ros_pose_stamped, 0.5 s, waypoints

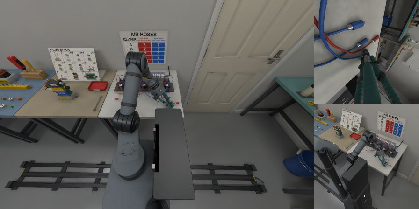R -166 -425 871, -63 31 -71, -70 -62 35, 21. Base. Head -89 52. Camera -59 95 1548, 1 -62 -79, -100 -1 0
pose: {position: {x: -0.1659, y: -0.4247, z: 0.8713}, orientation: {x: 0.815, y: -0.437, z: -0.381, w: 0.012}}
gripper: {position: 0.0214}
base: {forward: 0.0000, left: 0.0000, turn_left: 0.000}
head: {pan: -1.560, tilt: 0.908}

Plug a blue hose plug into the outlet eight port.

pose: {position: {x: -0.1664, y: -0.4246, z: 0.8692}, orientation: {x: 0.815, y: -0.437, z: -0.381, w: 0.012}}
gripper: {position: 0.0003}
base: {forward: -0.0002, left: 0.0000, turn_left: 0.000}
head: {pan: -1.559, tilt: 0.908}
